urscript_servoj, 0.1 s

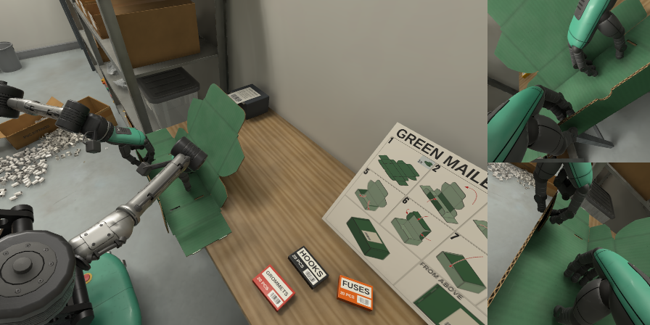R joints 64 29 -74 66 96 -56 -56, 547 -67 817, -1 0 -100, 19 98 0, 46, tips 14 16 124, 21 77 126, 4 76 125, -13 77 122, -28 79 109. L joints 39 31 -59 111 14 -83 59, 461 51 844, -1 1 -100, -100 4 1, 8, tips 15 -40 122, 23 -68 124, 7 -59 124, -10 -42 56, -22 -42 51. Torso joints 289. Base. Camera 419 -568 1394, 39 58 -72, 83 -56 1
servoj([1.1186, 0.5066, -1.2878, 1.1537, 1.6820, -0.9711, -0.9714]) # right
rq_move(133) # right
set_thumb([0.014, 0.016, 0.124]) # right
set_index([0.021, 0.077, 0.126]) # right
set_middle([0.004, 0.076, 0.125]) # right
set_ring([-0.013, 0.077, 0.122]) # right
set_little([-0.028, 0.079, 0.109]) # right
servoj([0.6723, 0.5343, -1.0336, 1.9401, 0.2388, -1.4399, 1.0345]) # left
rq_move(233) # left
set_thumb([0.015, -0.040, 0.122]) # left
set_index([0.023, -0.068, 0.124]) # left
set_middle([0.007, -0.059, 0.124]) # left
set_ring([-0.010, -0.042, 0.056]) # left
set_little([-0.022, -0.042, 0.051]) # left
set_torso([0.289])
set_base([0.000, 0.000, 0.0000])

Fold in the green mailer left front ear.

servoj([1.1105, 0.4917, -1.3010, 1.1199, 1.6722, -0.9735, -0.9849]) # right
rq_move(129) # right
set_thumb([0.014, 0.014, 0.124]) # right
set_index([0.021, 0.073, 0.126]) # right
set_middle([0.004, 0.081, 0.126]) # right
set_ring([-0.013, 0.076, 0.121]) # right
set_little([-0.027, 0.079, 0.109]) # right
servoj([0.6713, 0.5339, -1.0401, 1.9385, 0.2088, -1.4243, 1.0426]) # left
rq_move(228) # left
set_thumb([0.015, -0.039, 0.122]) # left
set_index([0.023, -0.070, 0.124]) # left
set_middle([0.007, -0.060, 0.124]) # left
set_ring([-0.009, -0.041, 0.058]) # left
set_little([-0.022, -0.040, 0.052]) # left
set_base([0.000, 0.000, 0.0002])
